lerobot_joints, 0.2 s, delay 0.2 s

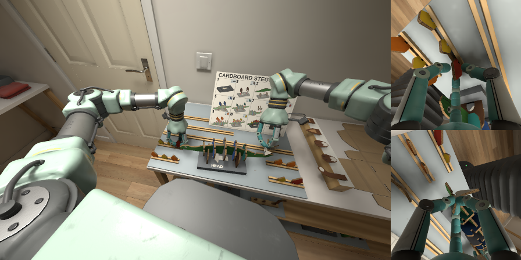R joints 99 15 -114 66 -100 126 47, 491 -138 149, -51 -13 -85, -62 74 26, 1, tips 0 -10 145, 6 4 144, -8 4 145. L joints 77 49 -87 109 -128 108 34, 432 242 60, -14 -2 -99, 98 14 -14, 24, tips 0 21 147, 17 -10 146, -17 -10 146. Torso joints 353. Base. Camera 101 29 585, 62 23 -75, 35 -94 0
{"right_j1.pos": 99.0, "right_j2.pos": 14.9, "right_j3.pos": -114.4, "right_j4.pos": 65.6, "right_j5.pos": -100.3, "right_j6.pos": 125.7, "right_j7.pos": 47.4, "right_grip.pos": 1, "right_thumb_x.pos": 0.0, "right_thumb_y.pos": -9.7, "right_thumb_z.pos": 145.0, "right_index_x.pos": 6.5, "right_index_y.pos": 3.6, "right_index_z.pos": 144.4, "right_middle_x.pos": -7.7, "right_middle_y.pos": 4.2, "right_middle_z.pos": 145.4, "left_j1.pos": 77.2, "left_j2.pos": 48.8, "left_j3.pos": -87.3, "left_j4.pos": 109.4, "left_j5.pos": -127.9, "left_j6.pos": 108.2, "left_j7.pos": 34.0, "left_grip.pos": 17, "left_thumb_x.pos": 0.0, "left_thumb_y.pos": 20.6, "left_thumb_z.pos": 146.6, "left_index_x.pos": 17.4, "left_index_y.pos": -10.5, "left_index_z.pos": 146.4, "left_middle_x.pos": -16.9, "left_middle_y.pos": -9.8, "left_middle_z.pos": 146.3, "t1.pos": 353.1, "forward.pos": 0.0, "left.pos": 0.0, "turn_left.pos": 0.0}

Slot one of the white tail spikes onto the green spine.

{"right_j1.pos": 97.6, "right_j2.pos": 14.6, "right_j3.pos": -114.5, "right_j4.pos": 64.9, "right_j5.pos": -100.5, "right_j6.pos": 124.9, "right_j7.pos": 47.5, "right_grip.pos": 1, "right_thumb_x.pos": -2.0, "right_thumb_y.pos": 7.3, "right_thumb_z.pos": 135.0, "right_index_x.pos": 3.3, "right_index_y.pos": 2.5, "right_index_z.pos": 143.3, "right_middle_x.pos": 8.3, "right_middle_y.pos": -13.7, "right_middle_z.pos": 130.4, "left_j1.pos": 77.2, "left_j2.pos": 48.8, "left_j3.pos": -87.3, "left_j4.pos": 109.4, "left_j5.pos": -127.9, "left_j6.pos": 108.2, "left_j7.pos": 34.0, "left_grip.pos": 17, "left_thumb_x.pos": 0.0, "left_thumb_y.pos": 20.6, "left_thumb_z.pos": 146.6, "left_index_x.pos": 17.6, "left_index_y.pos": -10.4, "left_index_z.pos": 146.4, "left_middle_x.pos": -16.4, "left_middle_y.pos": -9.6, "left_middle_z.pos": 146.3, "t1.pos": 353.1, "forward.pos": 0.0, "left.pos": 0.0, "turn_left.pos": 0.0}
